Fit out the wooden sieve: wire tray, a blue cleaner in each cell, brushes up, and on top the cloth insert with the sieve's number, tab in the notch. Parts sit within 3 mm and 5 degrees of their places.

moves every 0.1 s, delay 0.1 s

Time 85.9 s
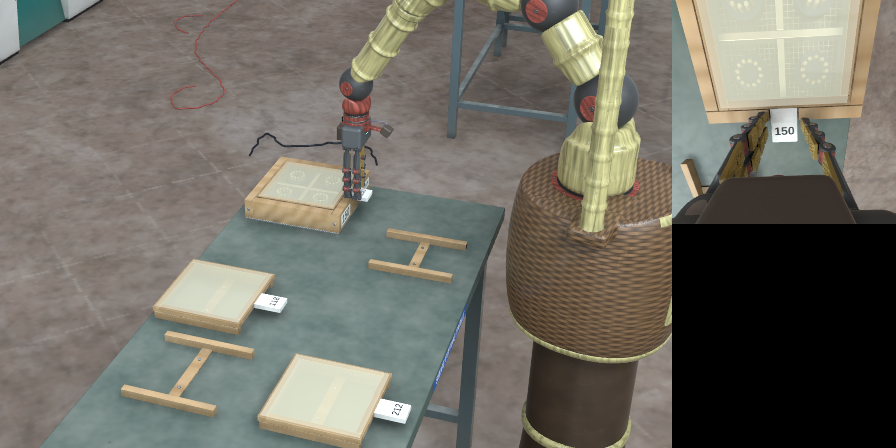C531 R508826845501600499534500594054e560676802

R502474499
R505464498
R510459496500500500540
R517458494500500500540
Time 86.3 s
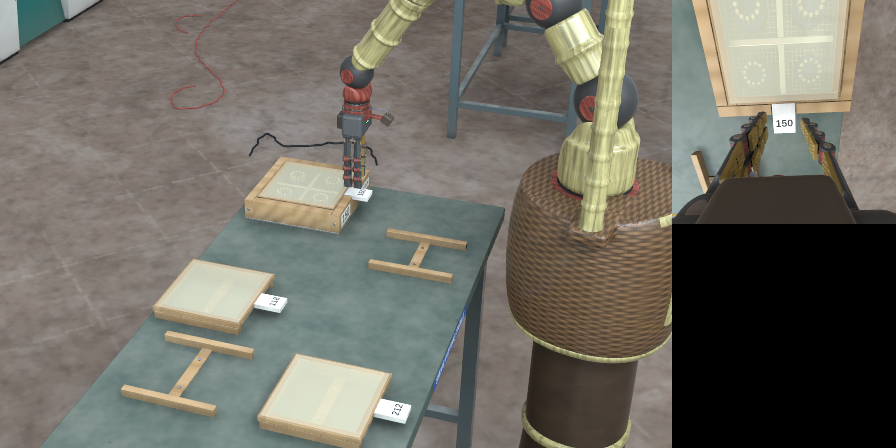C531 R509817844501600500534500594054e563668799

R521460493500500500540
R521466493499500500540
R518473494499500499540
R514482495499500499540
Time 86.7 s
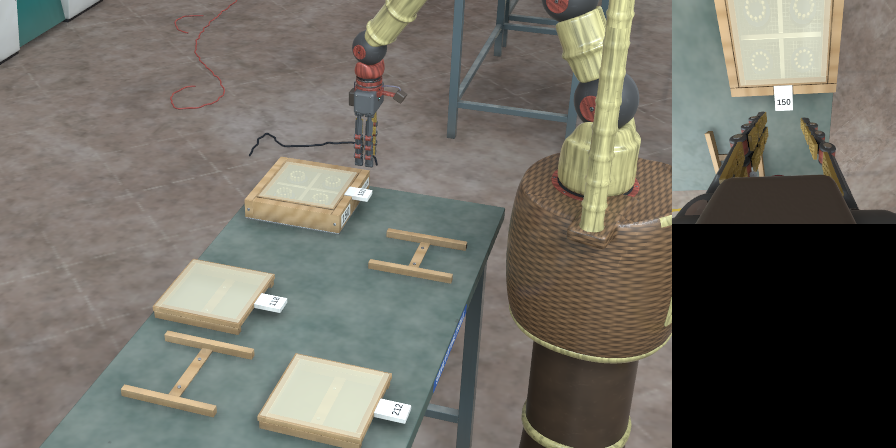C531 R517799841500600500534500594058e573653794

R509488497500500499539
R505493498
hold
hold
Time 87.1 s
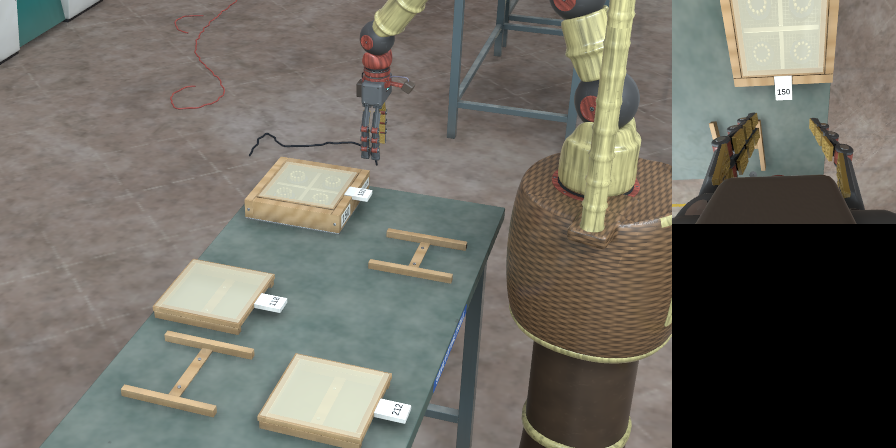C531 R520795840501600500534500594091e575651792

hold
hold
hold
hold
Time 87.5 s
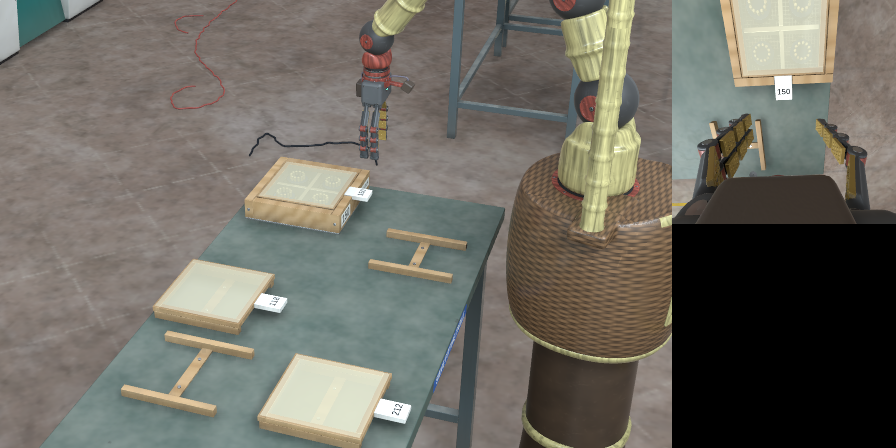C531 R520795840501600500534500594101e575651792

hold
hold
hold
hold
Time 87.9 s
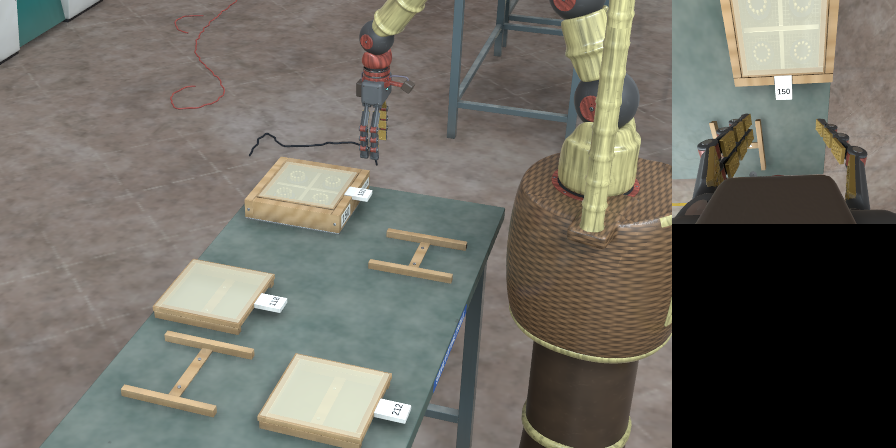C531 R520795840501600500534500594101e575651792

hold
hold
hold
hold
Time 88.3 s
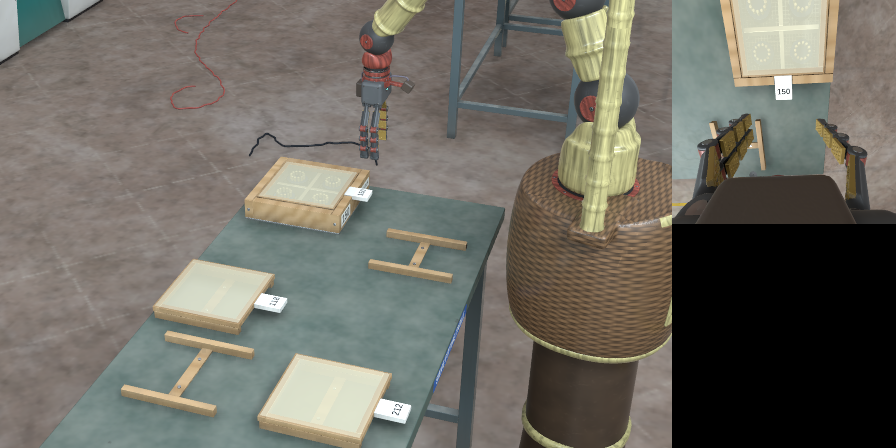C531 R520795840501600500534500594101e575651792

done
